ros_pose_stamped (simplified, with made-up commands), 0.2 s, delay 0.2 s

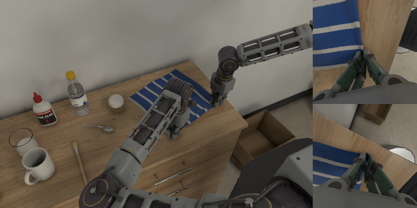R 576 -92 879, 1 0 -100, -99 -17 -1, 9. L 507 150 878, 0 0 -100, -91 -42 0, 6. Camera 2 458 1707, 61 -27 -75, -42 -91 -1
right_pose: {position: {x: 0.5760, y: -0.0923, z: 0.8786}, orientation: {x: -0.764, y: 0.645, z: -0.005, w: 0.005}}
right_gripper: {position: 0.0091}
left_pose: {position: {x: 0.5075, y: 0.1498, z: 0.8784}, orientation: {x: -0.842, y: 0.539, z: 0.002, w: 0.001}}
left_gripper: {position: 0.0061}

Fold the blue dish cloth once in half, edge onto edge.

right_pose: {position: {x: 0.5834, y: -0.0921, z: 0.8738}, orientation: {x: -0.764, y: 0.645, z: 0.000, w: 0.003}}
right_gripper: {position: 0.0041}
left_pose: {position: {x: 0.5145, y: 0.1536, z: 0.8739}, orientation: {x: -0.844, y: 0.537, z: 0.002, w: -0.003}}
left_gripper: {position: 0.0003}
